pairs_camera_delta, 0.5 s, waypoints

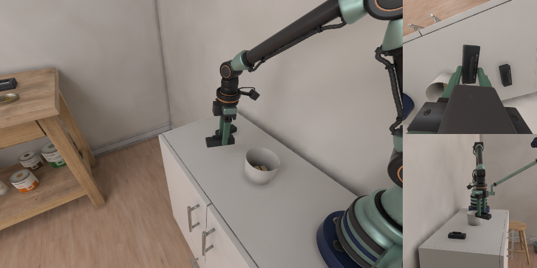R 74 10 631, -2 77 64, -13 -64 76, 37. Camera 518, 0 -78 -63

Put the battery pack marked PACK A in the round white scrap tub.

position x=+48 y=-4 z=-39 rotation rx=-9.2 ry=+30.8 rz=+7.8 grip=-10
